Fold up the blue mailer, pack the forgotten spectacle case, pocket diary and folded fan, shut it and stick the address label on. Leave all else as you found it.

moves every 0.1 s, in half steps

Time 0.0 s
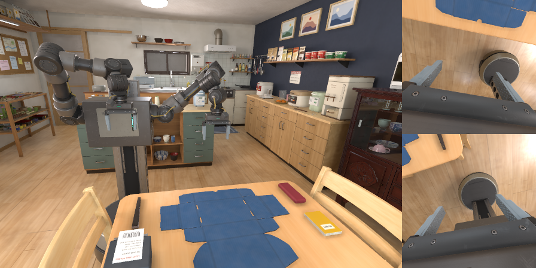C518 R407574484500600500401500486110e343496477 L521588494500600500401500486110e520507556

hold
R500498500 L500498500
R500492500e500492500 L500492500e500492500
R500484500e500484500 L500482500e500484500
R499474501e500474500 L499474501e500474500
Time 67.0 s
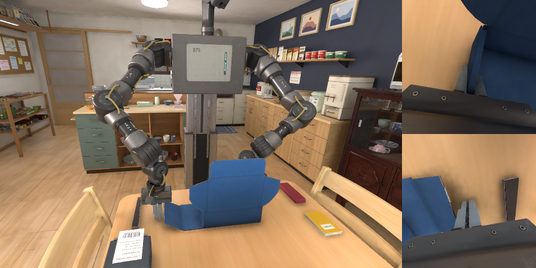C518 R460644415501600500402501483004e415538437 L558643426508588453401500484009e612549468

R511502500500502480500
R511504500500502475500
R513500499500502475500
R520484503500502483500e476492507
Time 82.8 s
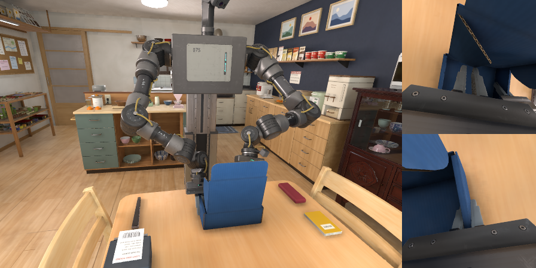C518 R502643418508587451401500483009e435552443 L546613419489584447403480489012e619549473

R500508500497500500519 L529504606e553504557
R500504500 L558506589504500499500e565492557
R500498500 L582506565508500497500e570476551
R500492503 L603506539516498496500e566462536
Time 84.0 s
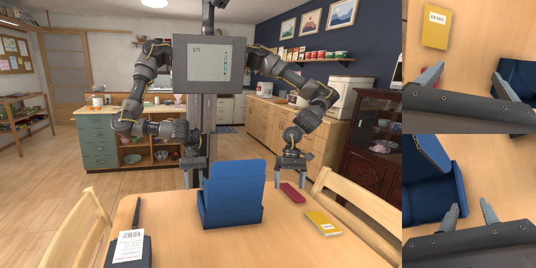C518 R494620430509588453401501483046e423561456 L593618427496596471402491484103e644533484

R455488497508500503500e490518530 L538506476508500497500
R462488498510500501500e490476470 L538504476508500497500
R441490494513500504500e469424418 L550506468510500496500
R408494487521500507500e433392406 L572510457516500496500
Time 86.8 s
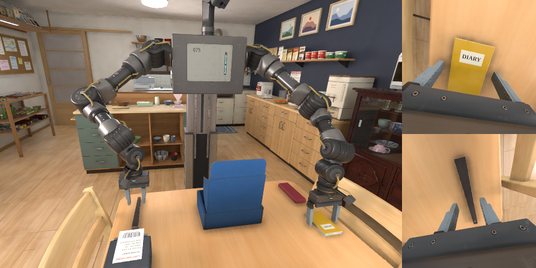C518 R436634425501600500402501481046e389537452 L621644410502599490402500482103e624538467

hold
hold
L500500500500500500460
L500500500500500500460
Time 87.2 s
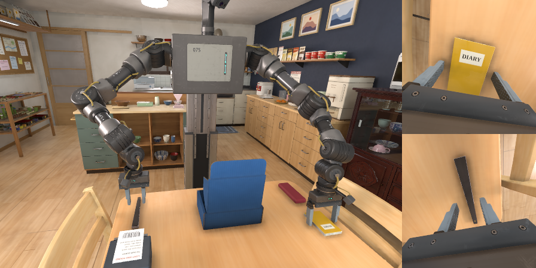C518 R436634425501600500402501481046e389537452 L621644411502599490402500482095e624539467

L500500500500500500460
L500500500500500500460
L500500500500500500460
L500500500500500500490
L500500500500500500490
L500500500500500500490
hold
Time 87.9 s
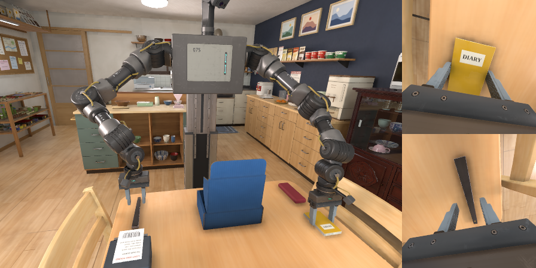C518 R436634425501600500402501481046e389537452 L621644410502599490402500482074e624539467

hold
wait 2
L499460501500508500500
L496422504500516500500
L487402513499528501500e572442522
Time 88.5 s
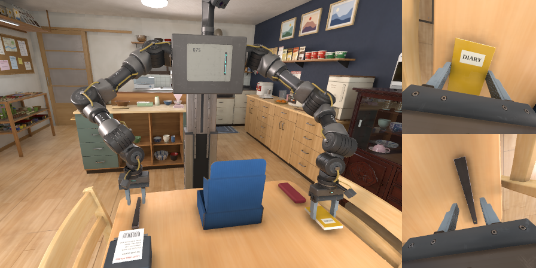C518 R436634424501600500402501481046e389537452 L621635411502599489401501489074e629535469

L470418530501536501500
L452442545501542501500
L439462555501544501500
L432478562501544501500
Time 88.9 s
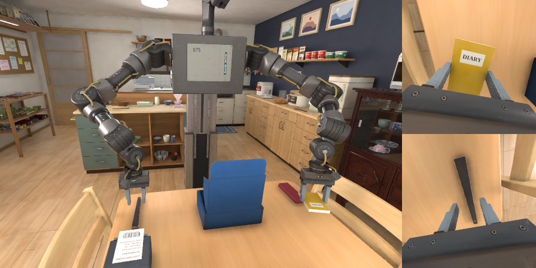C518 R436634425501600500402501481046e389537452 L612625419499599489401500516074e639528474

L432482562501542501500
L430484563500542500500
L432484562500542500500
L430486563500542500500
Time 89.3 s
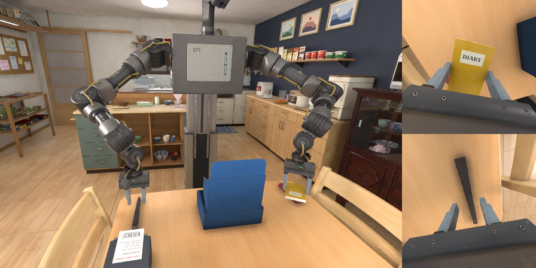C518 R437634425501600500402501481046e389537452 L598622431496599490410501543074e642528477

L432486562501542501500
L429486562501542501500e493502493
L428486558501542501500
L421488548500542500500
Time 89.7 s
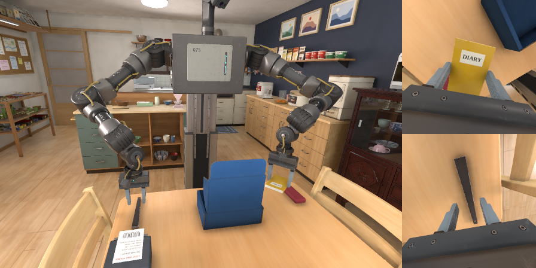C518 R437634425501600500402501481046e389537452 L585619443493599492425500567074e641529477

L416490535500542500500
L411494515501542499500
L408498501503542500500
L405502490500542500500
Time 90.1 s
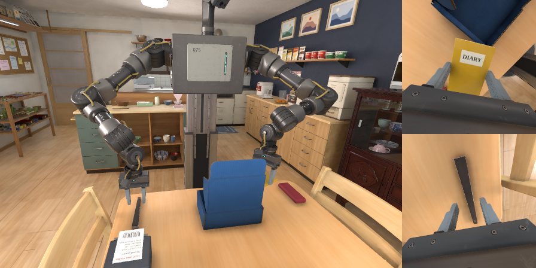C518 R436634425501600500402501481046e389537452 L568618446491599495447500585074e631532469

L408504487500542500500
L408504487500542500500e420508444
L408502484500542500500
L407502477500538500500
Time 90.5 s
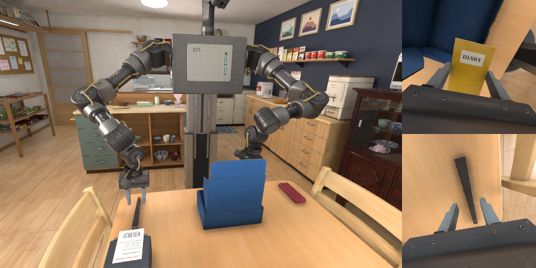C518 R437634425501600500402501481046e389537452 L550619443490599497473500596074e616534458

L408506467500532500500
L414512447500520500500
L420520427
L440542425
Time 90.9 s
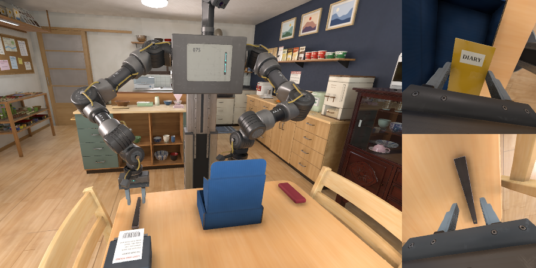C518 R436634425501600500402501481046e389537452 L533622432490599499485499599074e598535451

L458568435
L482596459
L496604479
L504580496
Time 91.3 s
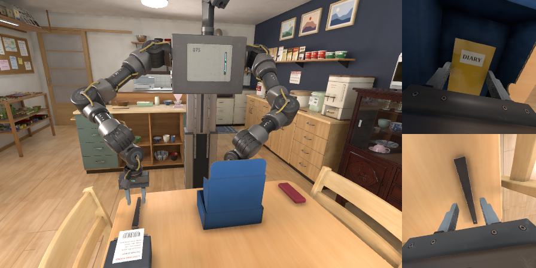C518 R436634425501600500402501481046e389537452 L529640424490599499485499599074e585541451

L503546500
L503518500
L501510501499500501510
hold
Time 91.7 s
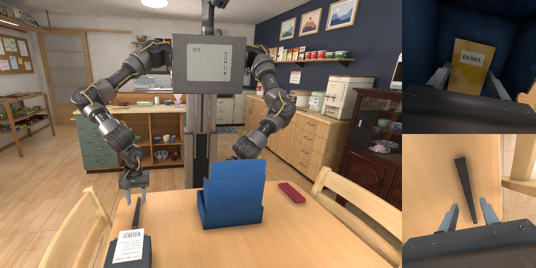C518 R436634425501600500402501481046e389537452 L529644424489599498485500599079e583544453

L501504501500500500500
hold
hold
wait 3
L503498500
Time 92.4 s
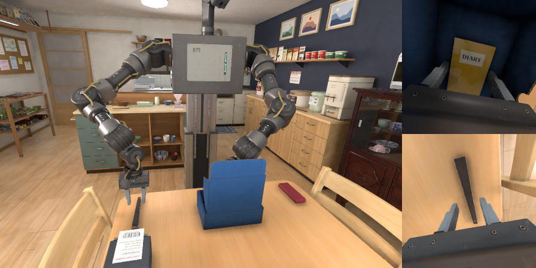C518 R436634425501600500402501481046e389537452 L530644425490599498485500599084e583544453

hold
hold
hold
L500456503e518476485
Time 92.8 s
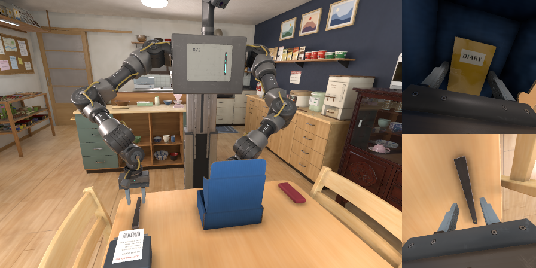C518 R436634425501600500402501481046e389537452 L530644425490599498485500599084e583544453

L500412506
L504384516
L510394533500498500500
L522424548501486499500
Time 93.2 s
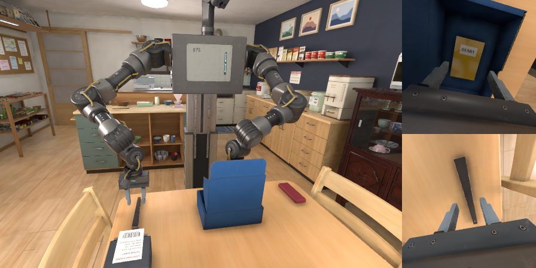C518 R436634425501600500402501481046e389537452 L531626428490599498484501599084e592536450

L538456558504472499500e554484506
L552480561504462499500e559478506
L559488554504460499500e562478509
L568494546504458499500e564490519
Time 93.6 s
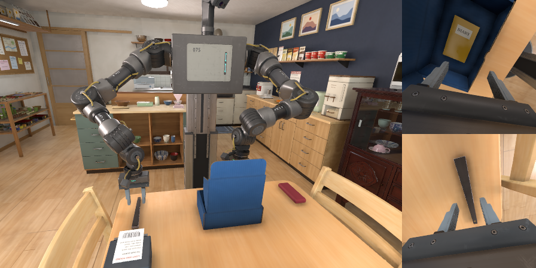C518 R436634425501600500402501481046e389537452 L539619438491600497463500593084e603533451

L573494534504458499500
L578496524503460497500
L579498517503460497500
L581500516504458499500
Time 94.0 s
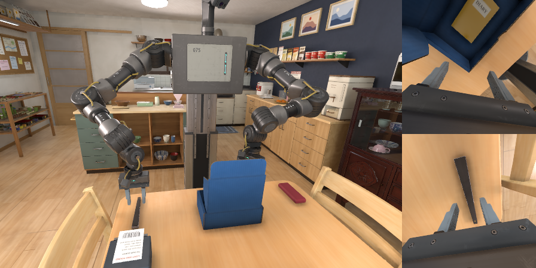C518 R436634425501600500402501481046e389537452 L554619444493600497439499579084e616532457

L579500515504458499500
L581500516503458497500
L579500515501460499500
L581500516501460499500
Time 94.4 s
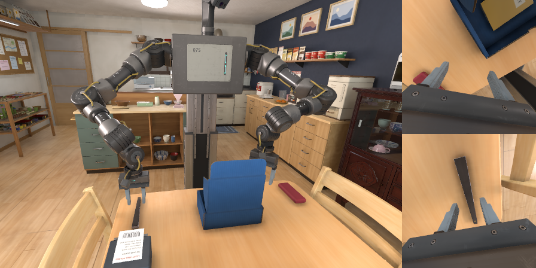C518 R436634425501600500402501481046e389537452 L569619446495600497419498559084e628531465

L579500517503458497500e558484544
L579500520503458497500e554480543
L578500522503458497500
L578500524503460500500
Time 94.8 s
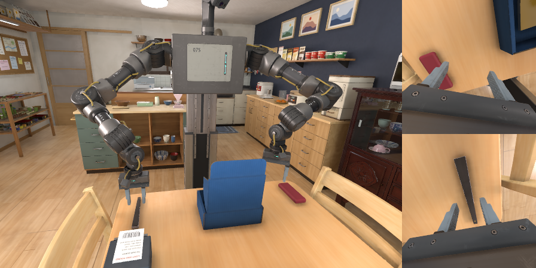C518 R436634425501600500402501481046e389537452 L585619450498600498406499535084e639528474

L576502526503460500500
L578502527503458497500
L576504526503458497500
L575512524503458497500
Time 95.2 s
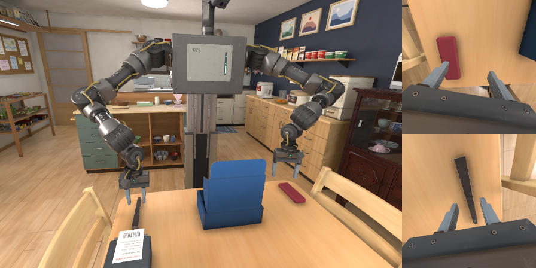C518 R437634425501600500402501481046e389537452 L600619455499600499400499507084e648525484

L571526523501462499500
L556556520501472499500
L544578516501484499500
L523562509
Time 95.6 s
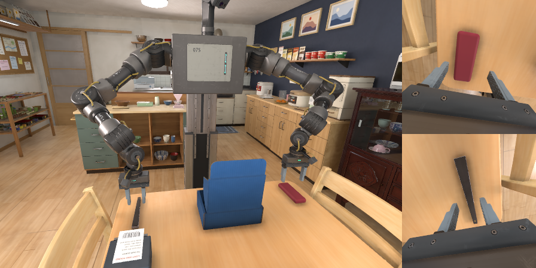C518 R437634425501600500402501481046e389537452 L611628459500600500401500487084e651527492

L508528503
hold
hold
hold
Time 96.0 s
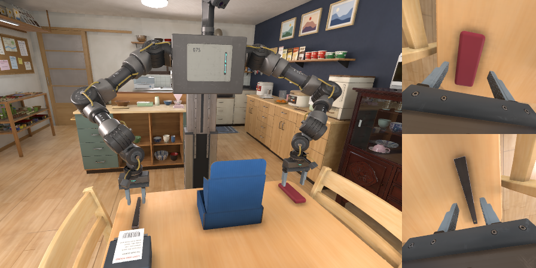C518 R436634425501600500402501481046e389537452 L612632459500600500401500487084e651528493

hold
R500534500500498500500 L504522501500494500500
R499566499500496500500 L506544503500490500500
R499566501 L504558504
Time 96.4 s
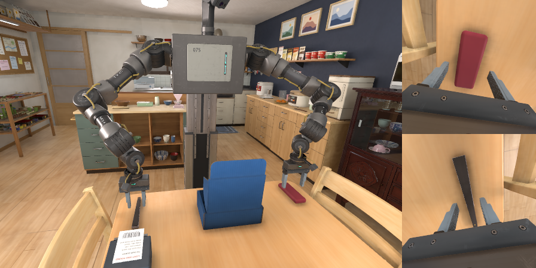C518 R436640425501600500402501480046e391539453 L613636459500600501401500484084e650530493

R501536499 L500554500
R501514499 L500542500
L499528501
L501512501
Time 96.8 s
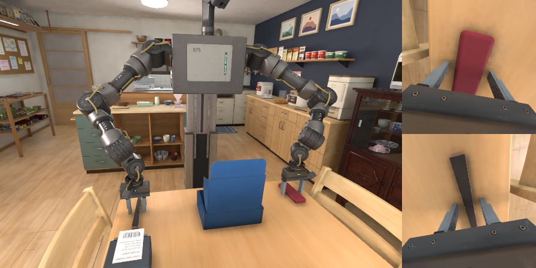C518 R437645424501600500402501479046e393542453 L613645459500600501402500483084e647535493

hold
hold
R499500501500500500460 L500500500500500500460
R499500501500500500460 L500500500500500500460
R500498500500500500460 L500500500500500500460
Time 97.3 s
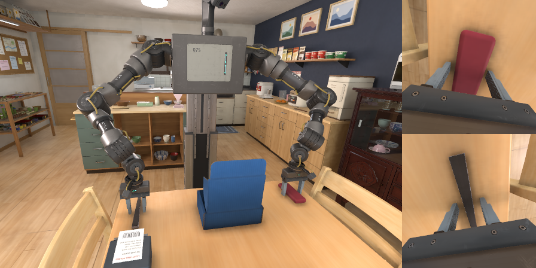C518 R436645424501600500402501479041e393542454 L613645460500600500402500483069e647535493

R500498500500500500460 L500498500500500500460
L500498500500500500460
L500498500499500501490
L500500500499500501490
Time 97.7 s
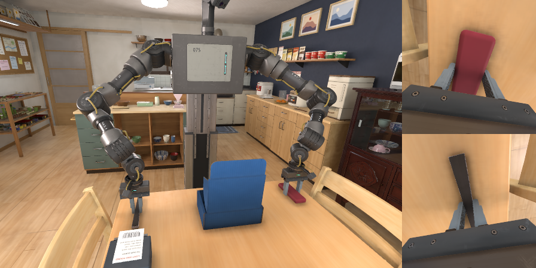C518 R436645424501600500402501479017e393542454 L613645459500600500402500483057e647535493

L500500500500500500490
hold
hold
hold
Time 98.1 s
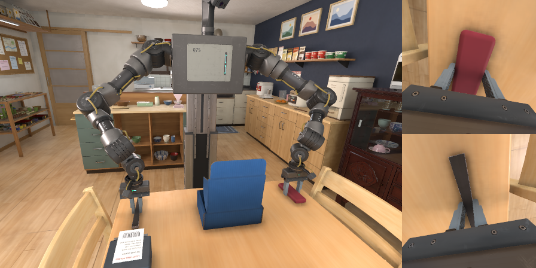C518 R436645424501600500402501479017e393542454 L613645459500600500402500483057e647535493

hold
hold
L499462501500508500500
L496426499500520500500
R500500500 L489408494500532500500
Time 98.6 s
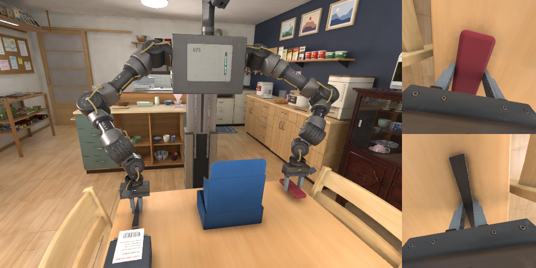C518 R436645424501600500402501479017e393542454 L612636459500600500400500491057e649532494

L475420491500538500500
L455438486500542500500e496476465
L439452478500544500500e480488449
L429466474501544499500
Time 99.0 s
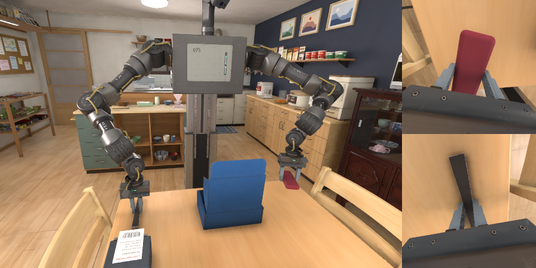C518 R436645424501600500402501479017e393542454 L603625456500600499402500519057e649527488

L428474473501542499500
L427478474500542500500
L425478476500544500500
L424480477501544501500
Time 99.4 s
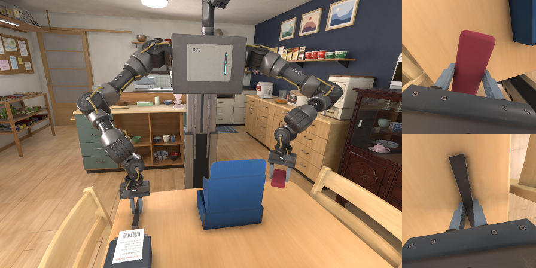C518 R436645424501600500402501479017e393542454 L589620451500600500411500546057e642528477

L422482476500544500500e444494429
L421486477500542500500e440484425
L419490478500542500500e434480425
L419496484500542500500e428482430
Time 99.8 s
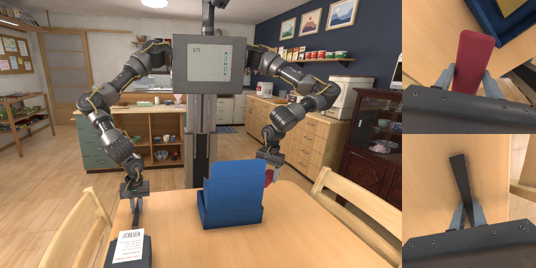C518 R436645424501600500402501479017e393542454 L574618447500600500428500570057e630526463

L421500485500544500500
L419500487500544500500
L418500485500542500500
L419502487500542500500
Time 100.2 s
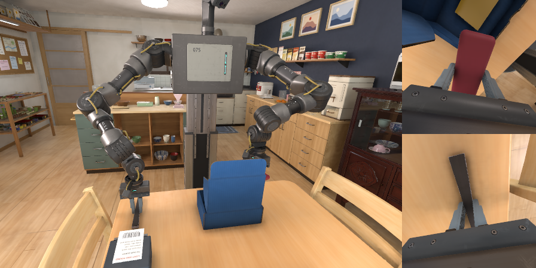C518 R436645424501600500402501479017e393542454 L558618444500600500451500587057e616526453

L419502487500542500500
L419504484500544500500
L420504476500542500500
L420508459500532500500e414494470
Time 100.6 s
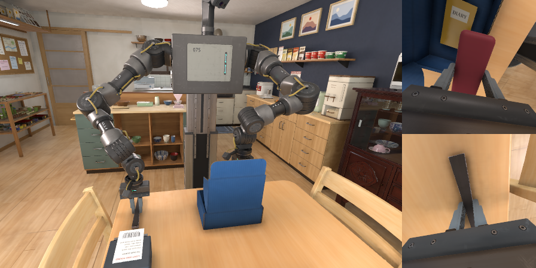C518 R436645424501600500402501479017e393542454 L543619441500600500478500598057e600527447

L421512440500520500500
L430530426499510501500
L445550422
L469582443
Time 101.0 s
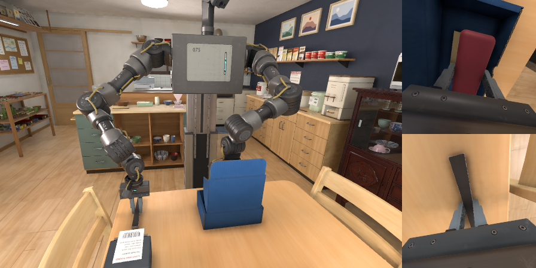C518 R436645424501600500402501479017e393542454 L530627427500600501484499599057e583528443

L489598469
L503582492
L503546497
L503518500
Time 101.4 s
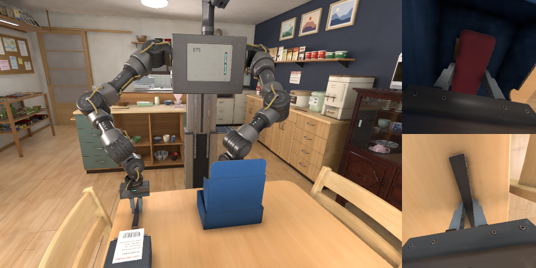C518 R436645424501600500402501479017e393542454 L529640424500600500484500599057e575536447

L501508501500500500511
hold
hold
hold
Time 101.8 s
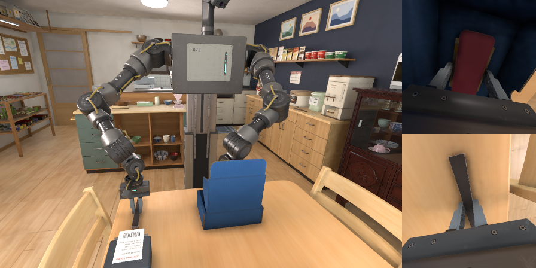C518 R436645424501600500402501479017e393542454 L529641424500600500484500599068e575536448

hold
hold
R500464500500490500500 L500458503
R503428500500480500500 L500418508
R514410500500470500500 L507398521
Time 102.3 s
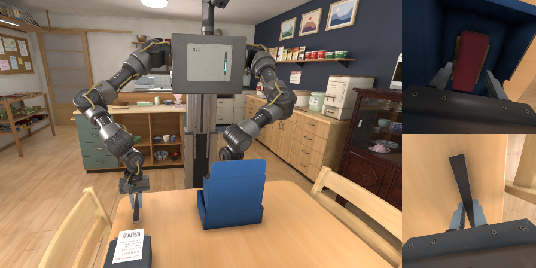C518 R437637424501600500404501471017e390539453 L529631425499600500484500599068e578533446

R528420506500464500500 L517410543500500500516
R548438509500460500500 L535436564500500506500
R561454510501458501500 L555460578500500511500
R575468513501456501500e548496458 L579480577498500518500
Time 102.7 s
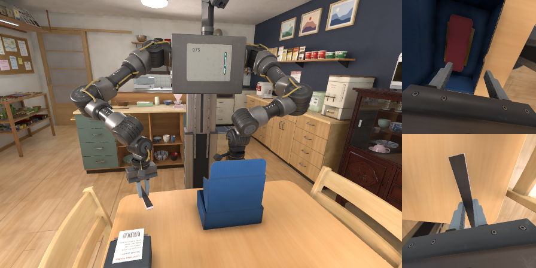C518 R446625426501600500415501447017e392534448 L537620437495600499484500599073e593529446

R581474513500458500500e555486448 L593488563498500524500
R581478513500458500500e561476442 L604494546496500527500
R579480515500458500500e567468440 L607496532497500528500
R579480515500458500500e574470444 L609498516496500527500
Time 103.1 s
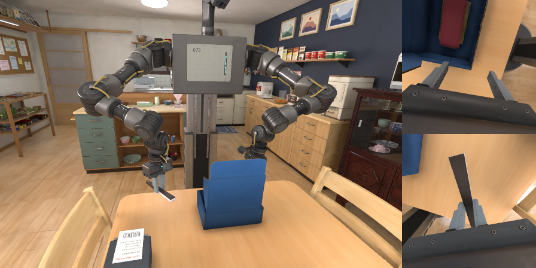C518 R461621429501600500434500425017e403531438 L557618445478597496484500599084e624529460

R578482513500460500500e577472449 L599500495496500527500
R578484513500460500500e579476455 L558506456496500527500
R579488515500458500500e582484464 L512512421496500527500
R579494512501458499500e584496474 L466528412497500520500
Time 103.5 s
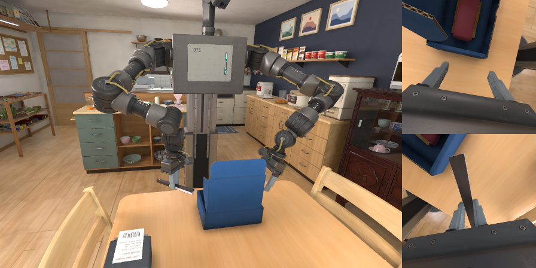C518 R477618431500600500456500410017e418526429 L566620436461592494485500599084e638526472

R579498512503458500500 L447540426497500511500
R578502513500458500500e586498482 L455538457499500504500
R582500515500458500500e592486482 L479528484
R582500515500458500500e592484485 L499520501
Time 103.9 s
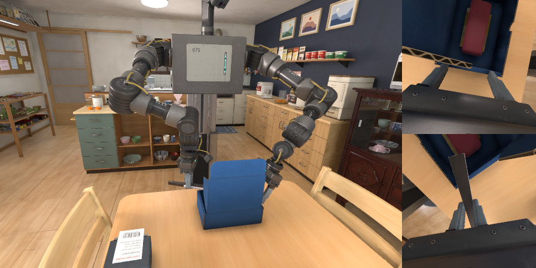C518 R492619434500600501484501401017e435525425 L559627428458591494485500599084e630532467

R585500515500460500500e588490492 L503518503
R579502512499460499500e583498499 L501518501
R581504507500460500500 L501524501
R591508498500470500500 L501526501
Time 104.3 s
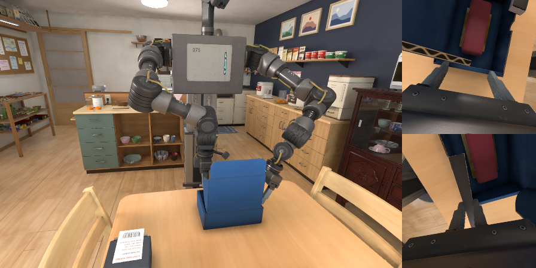C518 R507619436500600501511501401017e452524424 L559627429457590493485500599084e629533467

R602510484500482500500 L504526501
R602518461
R595530442
R568558444
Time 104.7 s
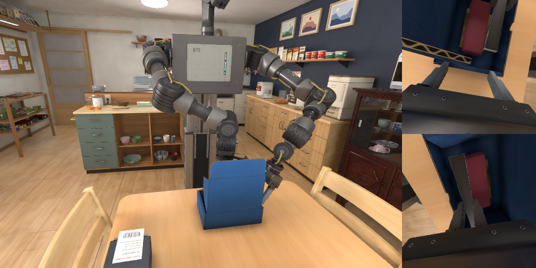C518 R526623429500600501516501401017e471525429 L559627429456590493485500599084e630533467

R540582455
R516572473
R506544486
R500520494
